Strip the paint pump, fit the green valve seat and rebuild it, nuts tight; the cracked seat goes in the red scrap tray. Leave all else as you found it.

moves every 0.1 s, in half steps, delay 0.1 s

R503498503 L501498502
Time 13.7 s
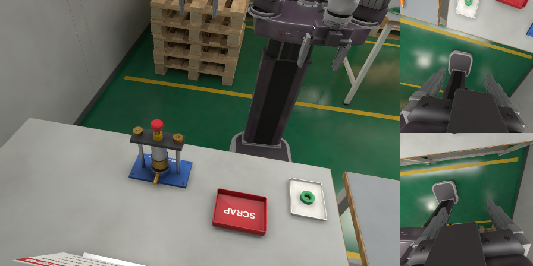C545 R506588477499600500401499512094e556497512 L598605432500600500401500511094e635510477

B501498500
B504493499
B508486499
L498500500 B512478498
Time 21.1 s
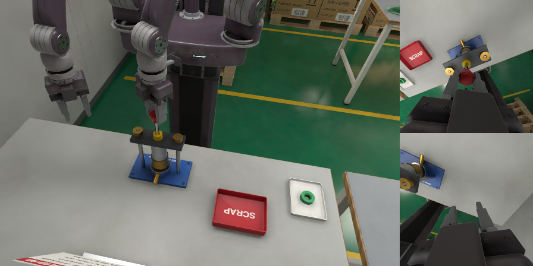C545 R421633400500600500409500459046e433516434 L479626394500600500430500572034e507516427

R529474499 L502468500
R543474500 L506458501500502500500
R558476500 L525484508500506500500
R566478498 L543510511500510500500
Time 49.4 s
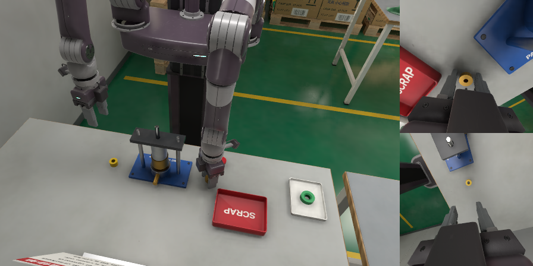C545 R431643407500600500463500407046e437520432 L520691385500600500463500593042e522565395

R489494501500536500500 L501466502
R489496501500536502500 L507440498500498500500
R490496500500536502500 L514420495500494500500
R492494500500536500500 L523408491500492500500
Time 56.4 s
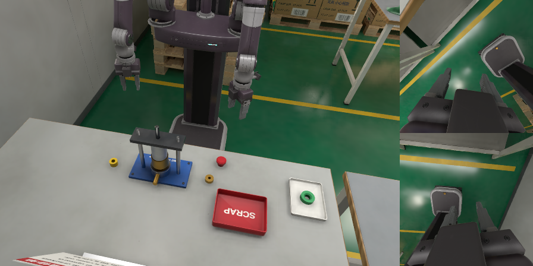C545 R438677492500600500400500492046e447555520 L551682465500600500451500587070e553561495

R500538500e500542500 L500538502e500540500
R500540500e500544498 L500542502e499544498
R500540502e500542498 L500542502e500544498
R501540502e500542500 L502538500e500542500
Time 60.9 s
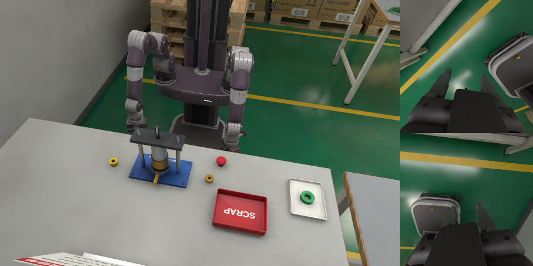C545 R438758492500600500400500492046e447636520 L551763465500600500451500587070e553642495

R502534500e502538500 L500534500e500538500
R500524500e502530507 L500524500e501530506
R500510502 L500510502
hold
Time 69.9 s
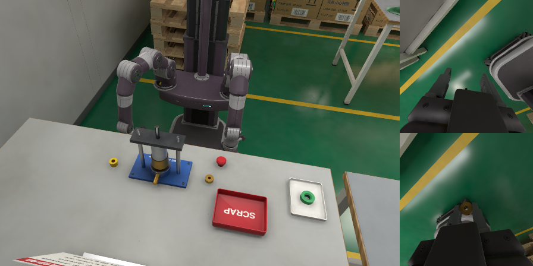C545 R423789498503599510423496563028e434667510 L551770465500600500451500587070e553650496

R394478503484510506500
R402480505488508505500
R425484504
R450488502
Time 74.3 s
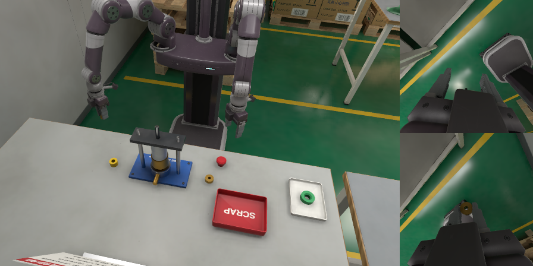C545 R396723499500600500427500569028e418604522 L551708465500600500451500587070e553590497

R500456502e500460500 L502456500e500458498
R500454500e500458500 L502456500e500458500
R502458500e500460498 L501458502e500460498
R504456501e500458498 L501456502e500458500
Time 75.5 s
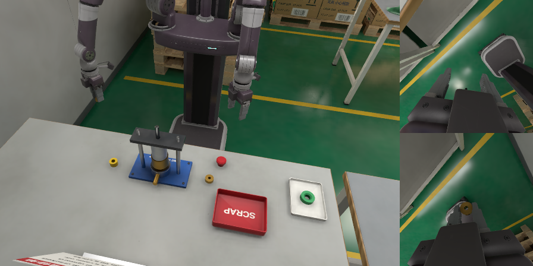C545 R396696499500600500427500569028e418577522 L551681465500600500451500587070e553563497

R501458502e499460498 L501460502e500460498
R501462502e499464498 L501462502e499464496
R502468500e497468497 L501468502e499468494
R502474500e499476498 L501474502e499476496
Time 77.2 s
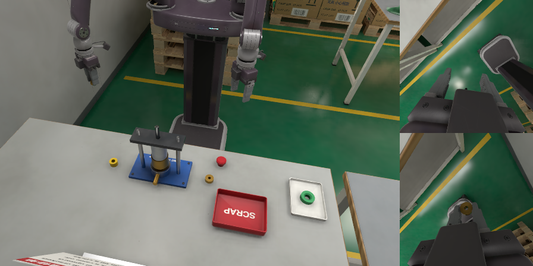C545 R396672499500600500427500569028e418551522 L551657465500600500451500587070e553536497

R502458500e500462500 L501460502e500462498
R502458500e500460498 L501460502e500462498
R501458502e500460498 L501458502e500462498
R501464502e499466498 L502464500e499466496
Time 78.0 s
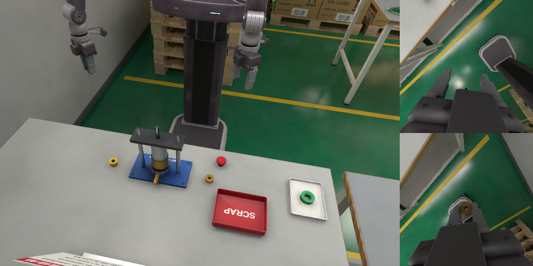C545 R396660499500600500427500569028e418539521 L551645465500600500451500587070e553525495

hold
hold
B502500500
B508500500
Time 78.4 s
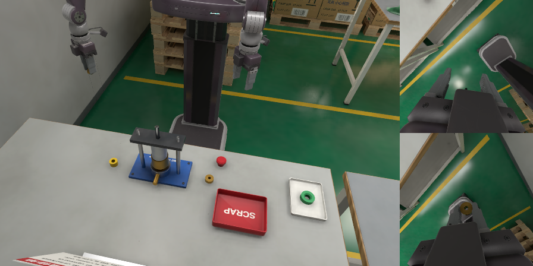C545 R396660499500600500427500569028e418539521 L551645465500600500451500587070e553525495

B517500500
B526500500
B535500500
B542500500
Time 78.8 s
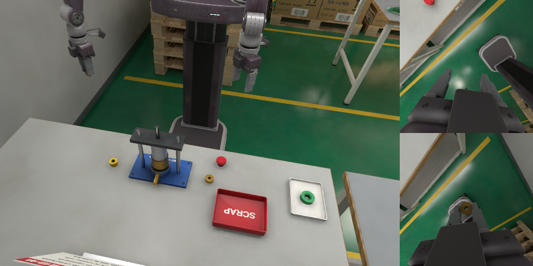C545 R395659493500600500427500569028e417540514 L550644459500600500451501587070e552525489

B549500500
B553500500
B557500499
B560500499
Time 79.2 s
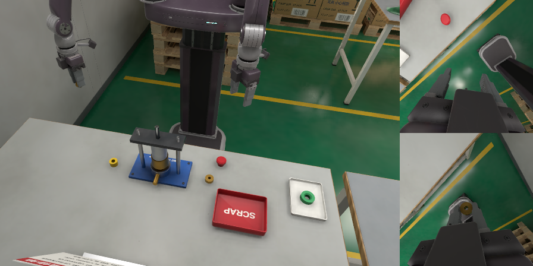C545 R391660472500600500427500569028e413539494 L546645438500600500451500587070e548525469

B562500500
B561500500
B559500500
B556500500
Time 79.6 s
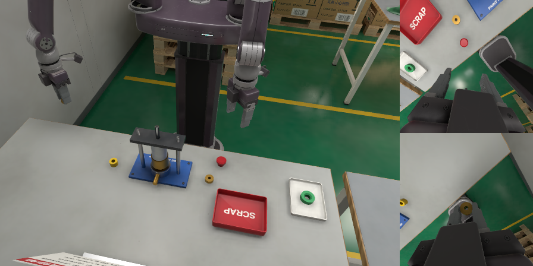C545 R386660443500600500427500569028e407539462 L540645408500600500451500587070e542525437

B552500500
B547500500
B541500500
B533500499
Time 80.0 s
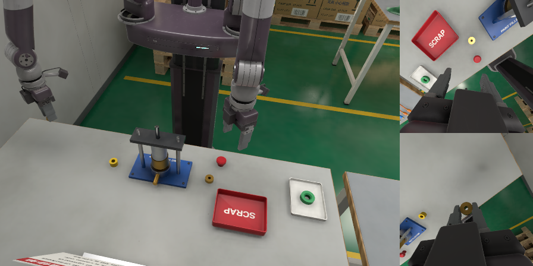C545 R382660424500600500427500569028e404539446 L537645389500600500451500587070e539524421

B524500499
B516500500
hold
hold
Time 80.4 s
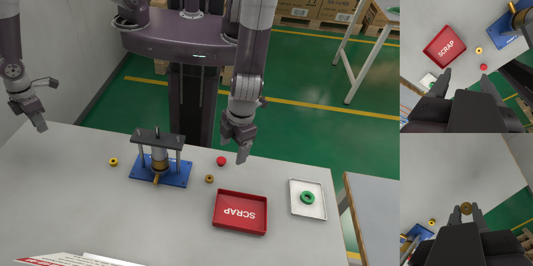C545 R380660412500600500427500569028e401539435 L534645377500600500451500587070e536524409

hold
hold
hold
hold
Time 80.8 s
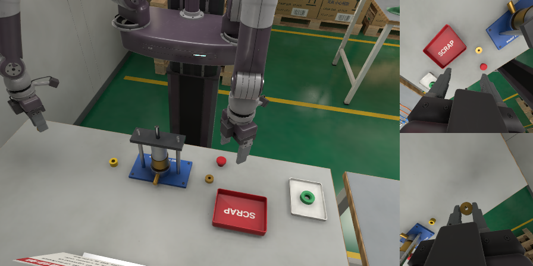C545 R380659413500600500427500569028e401539435 L534644378500600500451500587070e536525409

hold
hold
hold
R498510501492500506500
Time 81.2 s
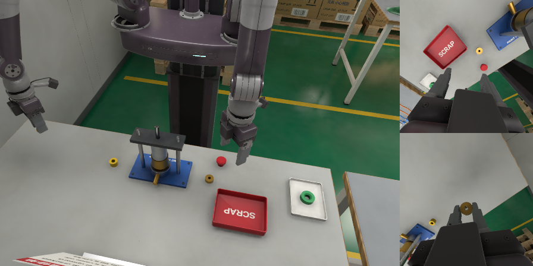C545 R380660413500600500427500569028e401539435 L534645378500600500451500587070e536525409

R494526499484500515500
R493536496478502521500
R490538498475502525500
R490536498473500526500
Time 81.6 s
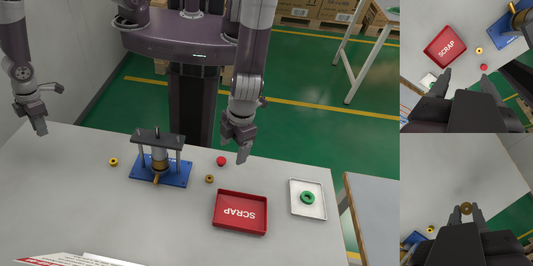C545 R378666412489599488428500569028e401544435 L534645378500600500451500587070e536525409

R492532498473500526500
R492530498473502526500
R490532498473502526500
R490532498473502526500
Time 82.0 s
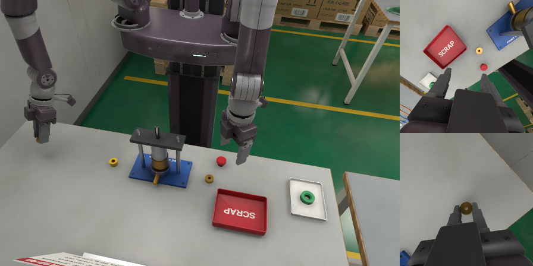C545 R376672411473592472428500570028e400550434 L534645378500600500451500587070e536525409

R490532498473502526500
R492534500473502526500
R494538501473500526500
R498538501481500518500
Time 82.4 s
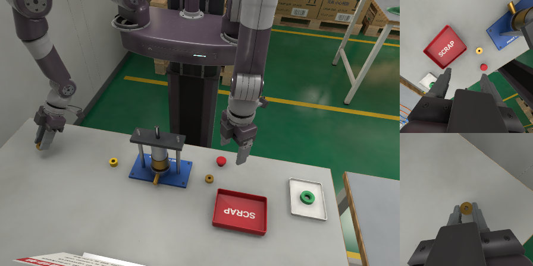C545 R374680410456578456429500571028e399566434 L534645378500600500451500587070e536525409

R500534502492500508500
R501526502
R501518502
R501508502
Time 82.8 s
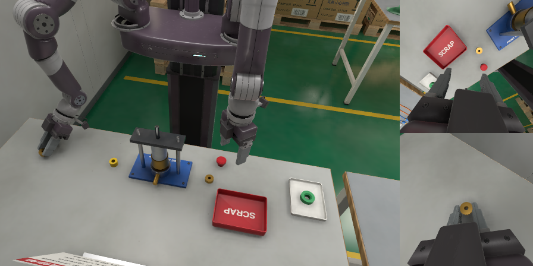C545 R374688410450570449429500571028e398579434 L534645378500600500451500587070e536525409

hold
hold
hold
hold
R500498502500500500500
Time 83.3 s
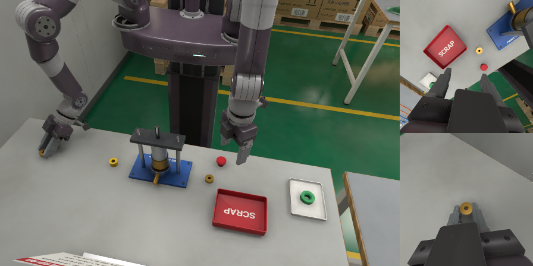C545 R374688410449569449429500571028e399579435 L534645378500600500451500587070e536525409

hold
hold
R502498500
R502498500500500500514
R501500502
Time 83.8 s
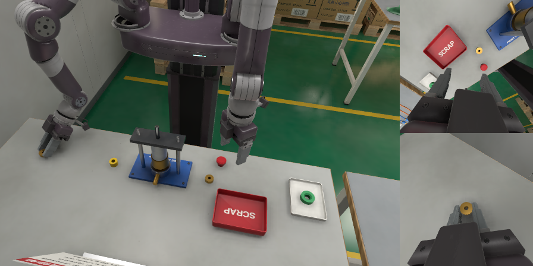C545 R373688410449569449429500571030e399579434 L534645378500600500451500587070e536525409

R503502503500500498500
hold
hold
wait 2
R502486500502500500500
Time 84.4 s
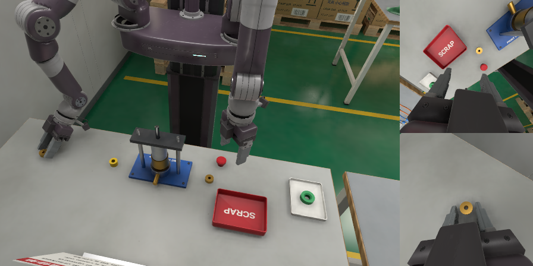C545 R374689410450570449429500571042e398580435 L534645378500600500451500587070e536525409

R504470501504496501500
R518452500510488502500
R538438497516478504500
R551436492520472503500
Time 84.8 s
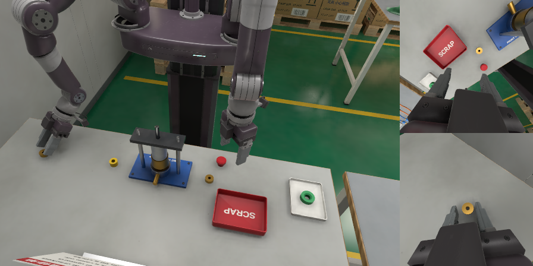C545 R375683410451571450426497568042e399573434 L534645378500600500451500587070e536525409

R558444492518470502534
R560452490518470502500
R562458491518470500500
R562460491516470500500
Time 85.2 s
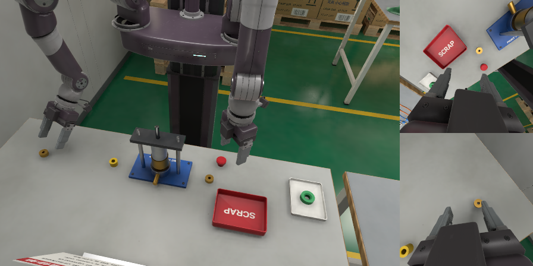C545 R387671408460577451414487549076e406557431 L534645378500600500451500587070e536525409

R562464491516468502500
R562466491516466502500
R560466492516468500500
R558468492516468500500
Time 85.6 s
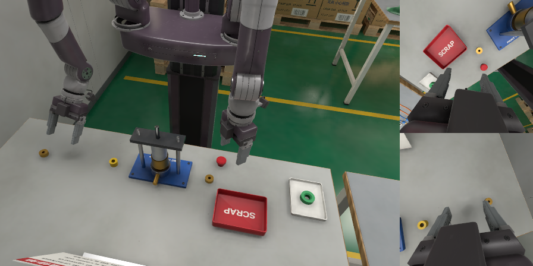C545 R400663406470583453405481526076e415546429 L534645378500600500451500587070e536525409

R558470492516466502500
R558470492514466501500
R559472494514466501500
R559472494514466501500
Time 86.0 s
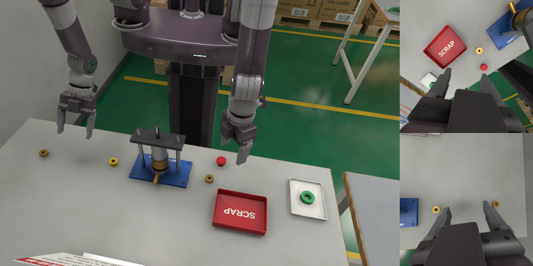C545 R412657403480588457402478500076e424536428 L534645378500600500451500587070e536525409

R558472492514466501500
R557474494514466501500
R557474494514466501500
R559474494514466501500
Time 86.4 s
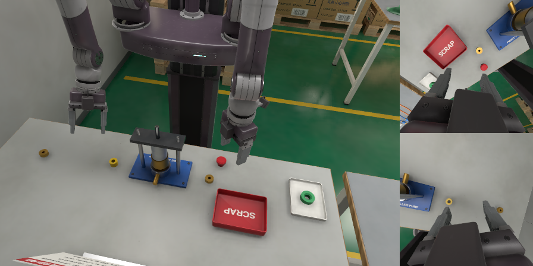C545 R424651402489592463406478474076e433529429 L534645378500600500451500587070e536525409

R559474494514466501500
R557474494514466501500
R557474494512466501500
R560476492512466501500
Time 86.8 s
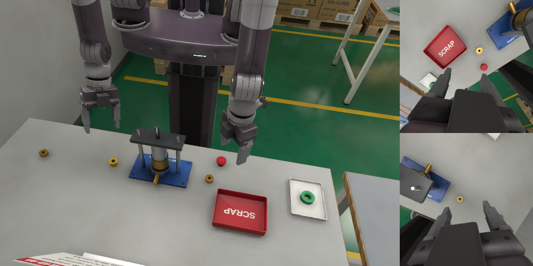C545 R438645400496596472418481446076e444521432 L534645378500600500451500587070e536525409

R562476493514466501500
R564476493514466503500
R566478492512464503500
R569480494512466503500
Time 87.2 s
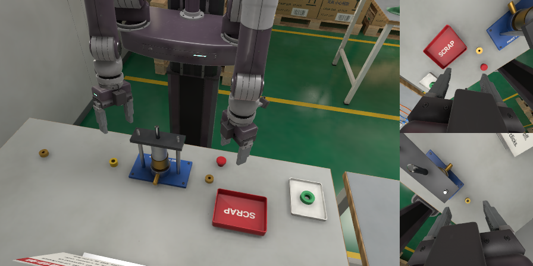C545 R451640398500598481435486425076e452518433 L534645378500600500451500587070e536525409

R572482493512466503500
R572486491512464503500
R574492492512464501500
R572510491512466501500
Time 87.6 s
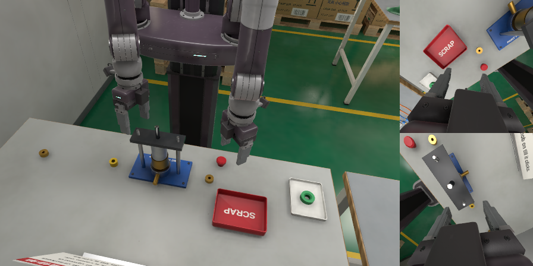C545 R464637396501599489454491412076e458518433 L535645378500600500451500587070e536525409

R568530492512468503500
R545546495510474502500
R521554499506480499500
R506546501502490499500
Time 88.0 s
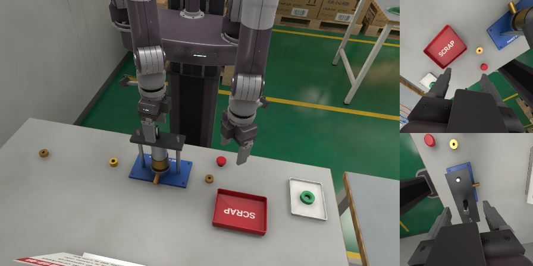C545 R478644394499600499478499402076e468527426 L535645378500600500451500587070e536525409

R499532504
R497516503
hold
hold
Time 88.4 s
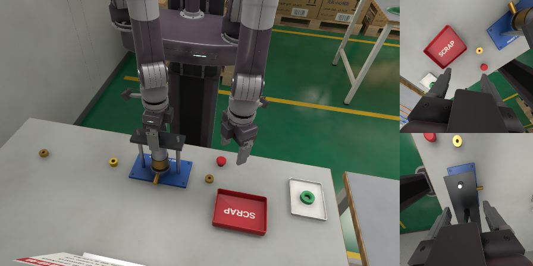C545 R478650394500600500481500402076e469530424 L535645378500600500451500587070e536525409

hold
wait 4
R497500503
hold
hold
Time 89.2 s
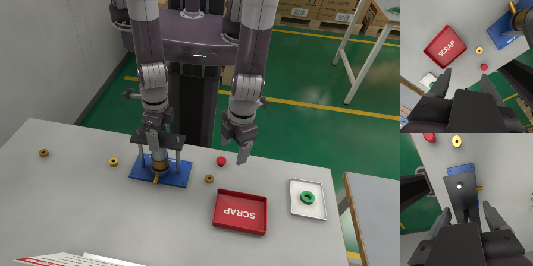C545 R478651394500600500480500402076e469531424 L535645378500600500451500587070e536525409

hold
R500498502500498500460
R499498504502498500460
R499498504500500500460
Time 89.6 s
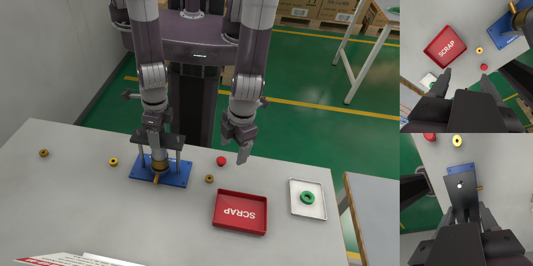C545 R478651394500600500481500402055e469531424 L535645378500600500451500587070e536525409

R500496502500500500490
R500482502500500500490
R500462502500500500490
R499442504
